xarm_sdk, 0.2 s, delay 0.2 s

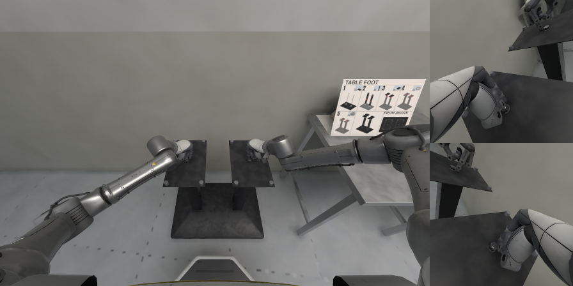R 645 -186 723, 7 5 -100, 82 57 8, 0, tips 22 48 87, 19 52 134, 7 47 80, -11 44 71. L 639 136 724, 7 -5 -100, -81 57 -9, 0, tips 22 -47 87, 19 -52 134, 6 -47 80, -11 -43 72. Base. Head 0 48. Camera 136 -2 1403, 67 0 -75, 0 -100 0
right.set_servo_cartesian([645.2, -185.6, 723.3, 175.3, -0.1, 124.9])
right.set_gripper_position(0)
right.move_thumb(22.5, 47.5, 86.9)
right.move_index(18.6, 51.5, 134.4)
right.move_middle(6.6, 47.1, 80.1)
right.move_ring(-10.7, 43.6, 71.1)
left.set_servo_cartesian([638.9, 136.5, 724.2, -175.1, 0.0, -125.2])
left.set_gripper_position(0)
left.move_thumb(22.4, -47.3, 86.7)
left.move_index(18.6, -51.5, 134.5)
left.move_middle(6.4, -46.8, 80.3)
left.move_ring(-10.8, -43.3, 71.8)
base.move(0.0, 0.0, 0.0)
head.move(0.1, 47.9)

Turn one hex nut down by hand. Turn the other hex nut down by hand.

right.set_servo_cartesian([608.3, -203.0, 724.1, 175.2, 0.0, 124.9])
right.move_thumb(22.7, 47.6, 87.2)
right.move_index(18.6, 52.5, 134.4)
right.move_middle(6.6, 47.0, 80.7)
right.move_ring(-10.6, 43.5, 71.6)
left.set_servo_cartesian([608.1, 164.4, 724.6, -175.0, 0.1, -125.2])
left.move_thumb(22.3, -47.4, 86.5)
left.move_index(18.5, -50.1, 134.2)
left.move_middle(6.5, -47.2, 81.1)
left.move_ring(-10.9, -42.6, 72.5)
base.move(-0.2, -0.3, 0.0)
head.move(-0.1, 47.9)
